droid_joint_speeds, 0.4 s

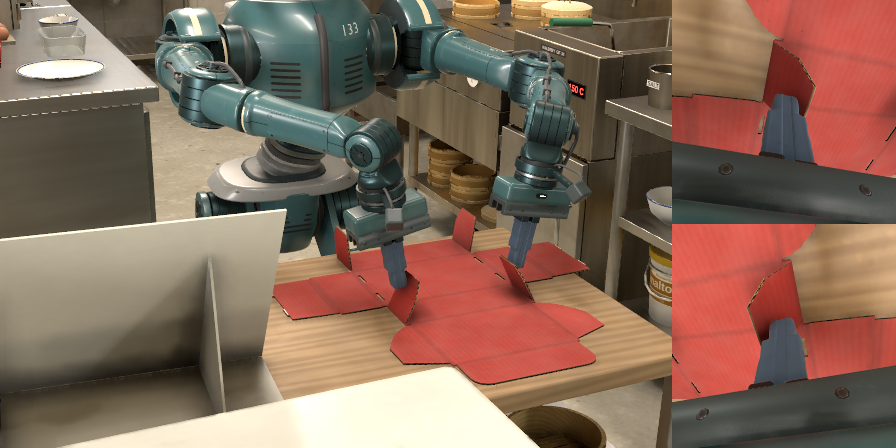R joints 93 10 -100 47 -73 79 -145, 611 -61 53, 0 19 -98, 0 -98 -19, 0. L joints 86 20 -82 52 92 -86 32, 615 133 56, 1 -19 -98, 0 -98 19, 0. Torso joints 335. Base. Camera 1891 -652 680, -87 34 -36, 36 93 0

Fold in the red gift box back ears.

[-0.16, -0.13, 0.02, -0.14, -0.01, -0.15, -0.04, 1.00, -0.15, -0.11, 0.03, -0.09, -0.02, 0.15, -0.01, 1.00, 0.000, 0.000, 0.000, 0.000]
